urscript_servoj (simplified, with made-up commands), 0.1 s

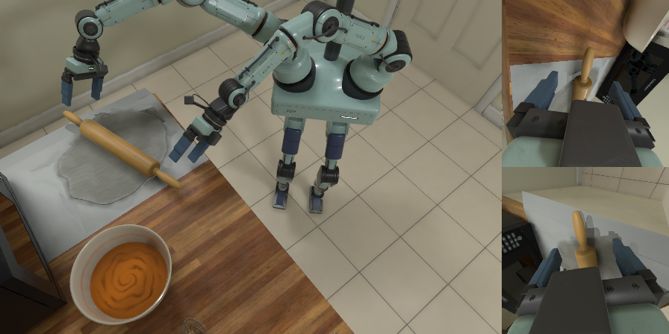R joints 98 36 58 58 -21 52 57, 251 -759 92, 47 -25 -84, -76 38 -53, 94. L joints -76 69 -35 68 2 9 118, 408 -405 78, 61 -55 -57, 53 -26 81, 94. Torso joints 326. Camera 939 -151 955, -51 -6 -86, -13 99 1
right: servoj([1.7184, 0.6203, 1.0077, 1.0148, -0.3743, 0.9021, 0.9970])
right: rq_move(1)
left: servoj([-1.3178, 1.2105, -0.6121, 1.1949, 0.0408, 0.1501, 2.0565])
left: rq_move(0)
set_torso([0.326])

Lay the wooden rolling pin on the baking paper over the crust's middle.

right: servoj([1.9717, 0.4503, 1.1344, 1.2431, -0.2290, 0.8590, 0.9529])
left: servoj([-1.4607, 1.0429, -0.6714, 1.4774, 0.0421, 0.0850, 2.0585])
